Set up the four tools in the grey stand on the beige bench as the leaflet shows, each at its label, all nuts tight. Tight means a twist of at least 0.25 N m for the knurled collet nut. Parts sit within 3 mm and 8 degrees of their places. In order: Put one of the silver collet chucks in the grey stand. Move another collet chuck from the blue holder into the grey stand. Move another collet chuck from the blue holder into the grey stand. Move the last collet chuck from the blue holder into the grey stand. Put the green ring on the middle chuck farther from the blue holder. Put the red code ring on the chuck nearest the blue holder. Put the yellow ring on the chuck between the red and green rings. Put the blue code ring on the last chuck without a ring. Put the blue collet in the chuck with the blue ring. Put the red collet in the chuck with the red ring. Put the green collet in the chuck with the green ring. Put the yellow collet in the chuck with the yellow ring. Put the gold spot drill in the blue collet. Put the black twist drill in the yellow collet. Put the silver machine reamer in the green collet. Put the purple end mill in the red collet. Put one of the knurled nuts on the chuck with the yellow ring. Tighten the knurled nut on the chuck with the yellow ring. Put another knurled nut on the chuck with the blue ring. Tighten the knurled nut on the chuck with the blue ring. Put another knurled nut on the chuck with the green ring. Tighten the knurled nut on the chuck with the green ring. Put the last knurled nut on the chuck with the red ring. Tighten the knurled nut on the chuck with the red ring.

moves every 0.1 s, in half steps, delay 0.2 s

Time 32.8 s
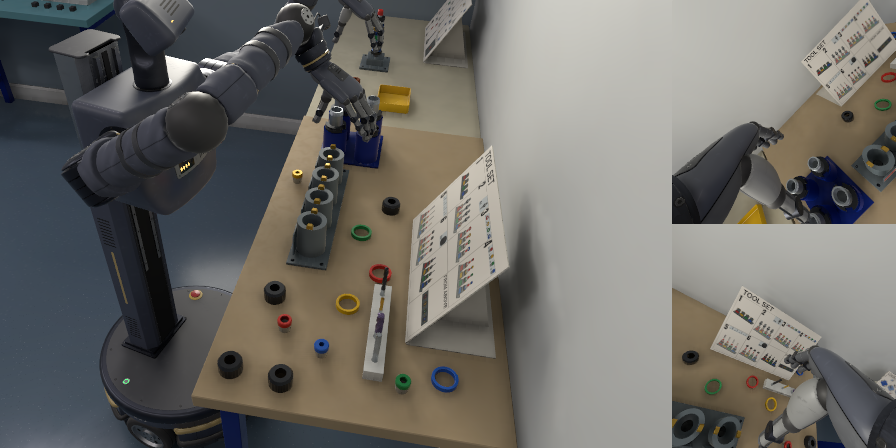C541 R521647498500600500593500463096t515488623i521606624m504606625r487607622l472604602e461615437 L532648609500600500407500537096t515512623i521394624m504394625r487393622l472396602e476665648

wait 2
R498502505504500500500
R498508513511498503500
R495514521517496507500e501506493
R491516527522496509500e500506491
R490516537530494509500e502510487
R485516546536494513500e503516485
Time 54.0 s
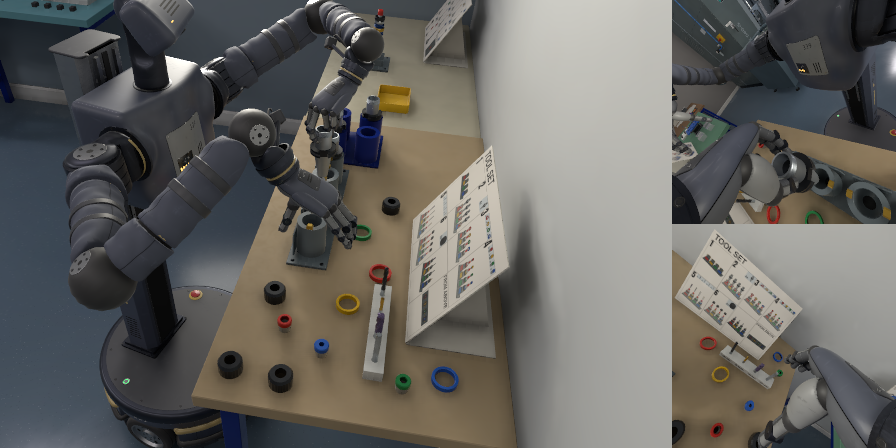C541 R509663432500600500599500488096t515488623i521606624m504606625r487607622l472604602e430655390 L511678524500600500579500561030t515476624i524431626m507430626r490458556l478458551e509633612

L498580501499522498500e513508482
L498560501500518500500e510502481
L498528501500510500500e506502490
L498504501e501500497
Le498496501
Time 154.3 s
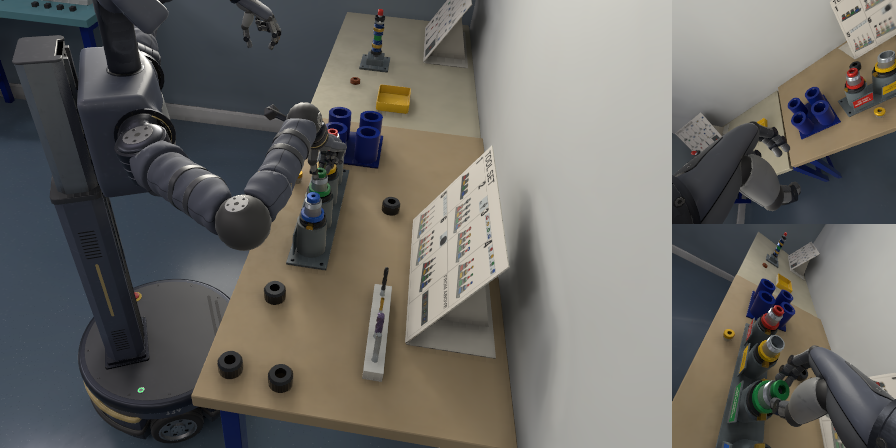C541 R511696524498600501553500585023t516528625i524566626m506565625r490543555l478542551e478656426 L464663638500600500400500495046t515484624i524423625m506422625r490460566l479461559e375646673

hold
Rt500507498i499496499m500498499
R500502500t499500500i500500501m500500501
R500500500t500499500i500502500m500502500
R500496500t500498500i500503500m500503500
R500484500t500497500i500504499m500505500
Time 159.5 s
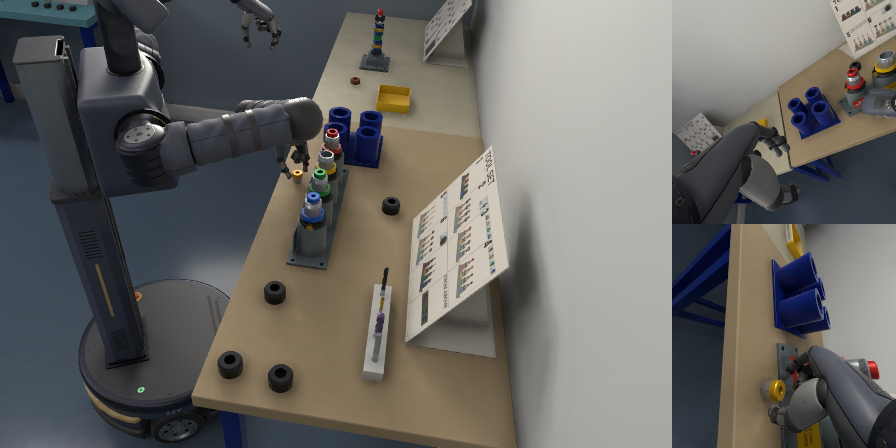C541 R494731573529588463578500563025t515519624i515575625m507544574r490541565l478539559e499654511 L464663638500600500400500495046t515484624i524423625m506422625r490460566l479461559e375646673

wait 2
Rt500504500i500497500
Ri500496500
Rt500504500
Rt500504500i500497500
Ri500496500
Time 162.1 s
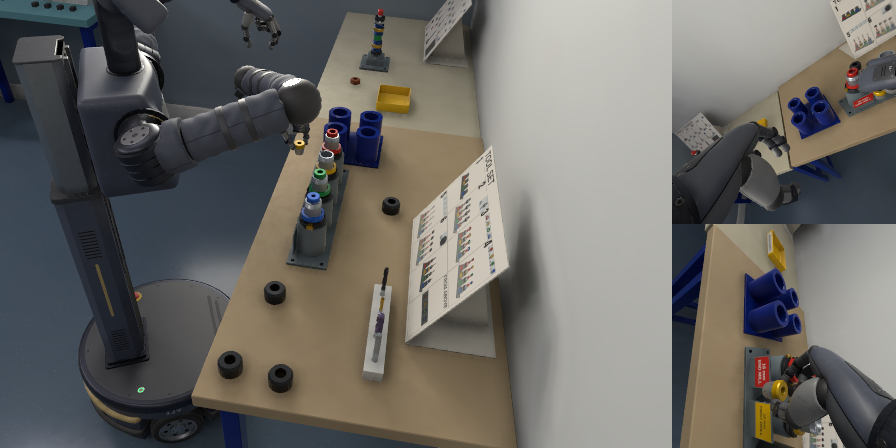C541 R497702570529588463578500563014t515527624i515567625m507545563r490542557l478541551e498637500 L464663638500600500400500495046t515484624i524423625m506422625r490460566l479461559e375646673

R550444440
R553448437e492480414
R550456440e488484421
R536488457
R523520475
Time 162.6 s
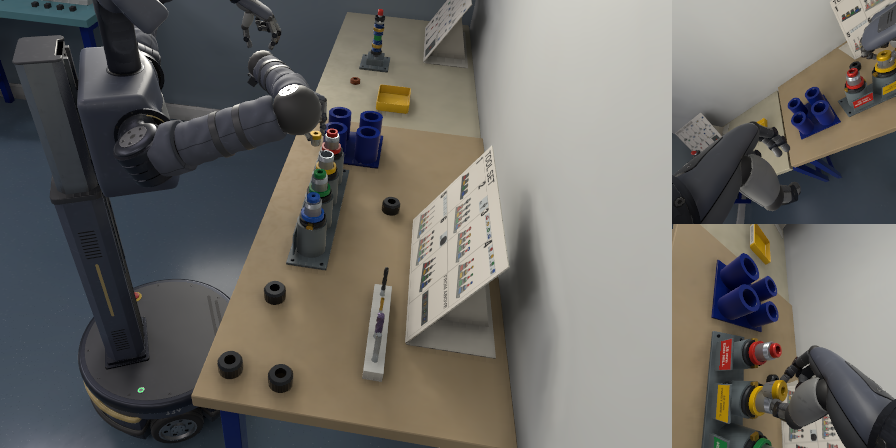C541 R510687555529588463578500563014t515527624i515567625m507545563r490543556l478542551e496631477 L464663638500600500400500495046t515484624i524423625m506422625r490460566l479461559e375646673

R511522490
hold
R498500501
hold
hold
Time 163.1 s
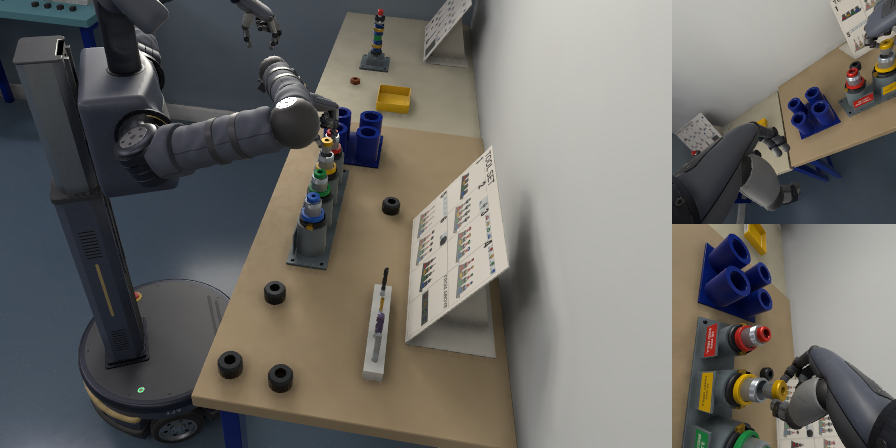C541 R514689550529588463578500563014t515527624i515567625m507545563r490543556l478542551e497634473 L464663638500600500400500495046t515484624i524423625m506422625r490460566l479461559e375646673

hold
R502504499501502502500
R503510496
R501514497501500502500
R499516498
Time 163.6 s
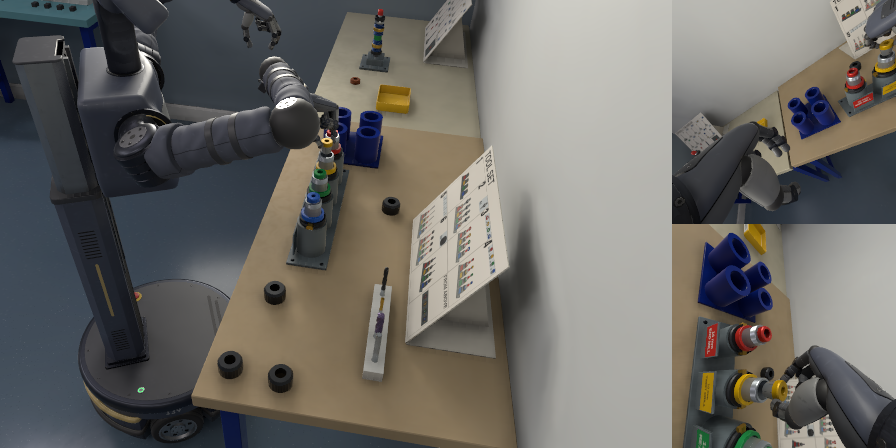C541 R514690549528589463579500562014t515527624i515567625m507545563r490543556l478542551e497635473 L464663638500600500400500495046t515484624i524423625m506422625r490460566l479461559e375646673

R500520500
R500520500
R500518500
R500514500
R500508500
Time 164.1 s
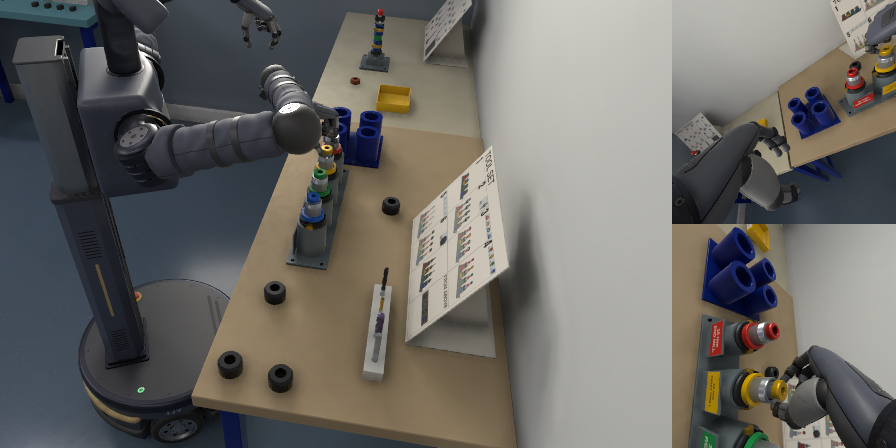C541 R514695549528589464578501562014t515527624i515567625m507545563r490543556l478542551e498637473 L464663638500600500400500495046t515484624i524423625m506422625r490460566l479461559e375646673

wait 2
Rt500509498i501492498
Rt500503500i500497500
R500496500t500499500i500501500
R500492500t500498500i500502500
R500472500t500497500i500503500
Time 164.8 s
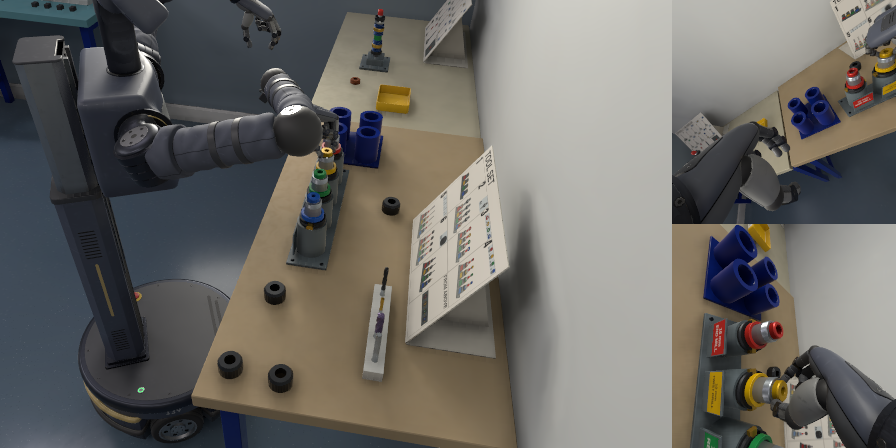C541 R514696549528589464578501562016t515526624i515568625m507545563r490543556l478542551e498638473 L464663638500600500400500495046t515484624i524423625m506422625r490460566l479461559e375646673

R499456498503500501500t500496500i500504500
R499460498511500508500t500496500m500499503r500499502l500499501
R503474496520500517500t500497500i500503500m500499507r501497503l501498505e491500457
R504484495524500521500t500498500m500498507r500498506l500499504
R503484494527500522500t500498500i500502500m499500506r500499504l501498504
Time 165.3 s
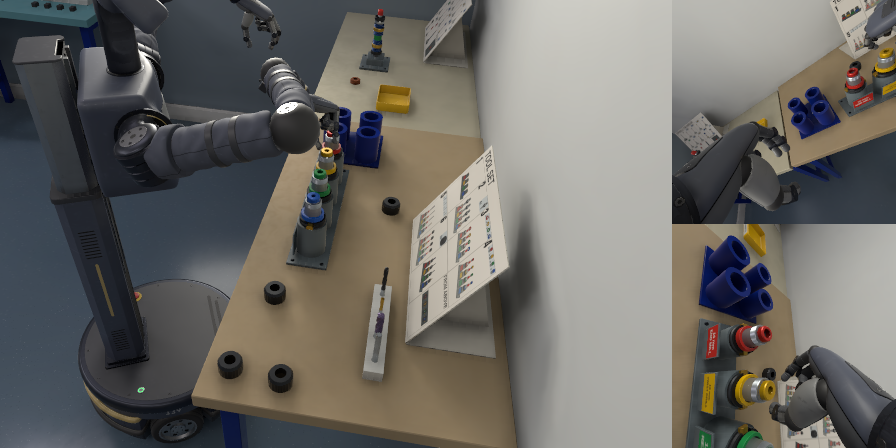C541 R514688550524592469578500562022t515521624i515572625m507544564r490542557l478541551e497636468 L464663638500600500400500495046t515484624i524423625m506422625r490460566l479461559e375646673

R503484494527500522500m499500505l501499504
R504484495526500520500r500500502l501499504
R503486496524500517500r500500502
R503488496521500514500r500500502
R501494497512500510500r500500502l500500501
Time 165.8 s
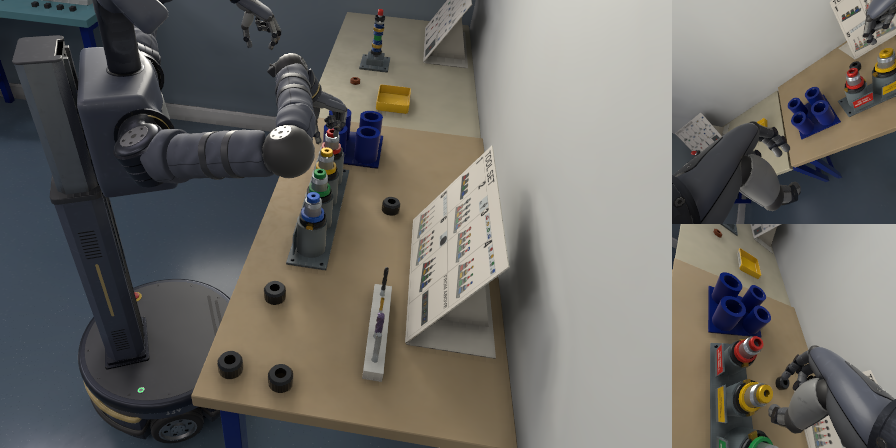C541 R514684549506600493578500563025t515519624i515575625m506543573r490540563l479539558e494642455 L464663638500600500400500495046t515484624i524423625m506422625r490460566l479461559e375646673

R500498500m500500501r500500502
Rr500500502
hold
R502500495t500504500i500497500
R510506463t500510500i500490500
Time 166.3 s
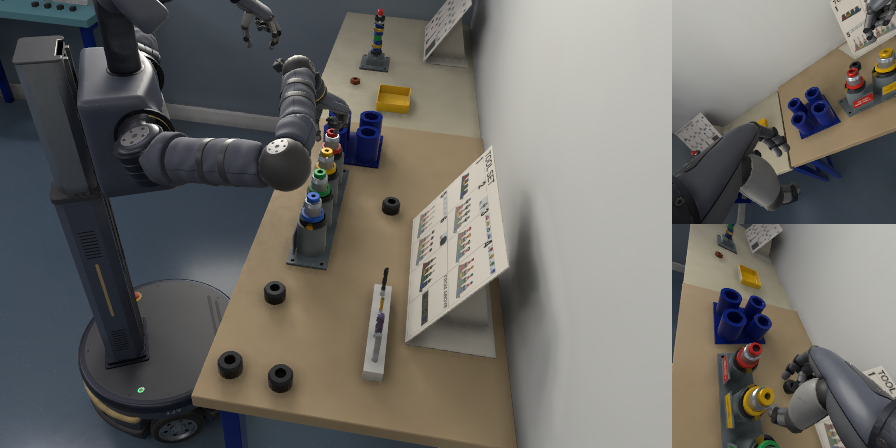C541 R514683549500600500578500563025t515519624i515575625m506543574r490540566l479539559e494643453 L464663638500600500400500495046t515484624i524423625m506422625r490460566l479461559e375646673

R519512429500498500500t501504500i501497500m500500499
R526514407500496500500t500501500i500499500m500501500e458524418
R530514401500496500500t500503500i500496500
R529514399500496500500t500503500i500496500m500500501
R530514401500496500500t500504500i500496500
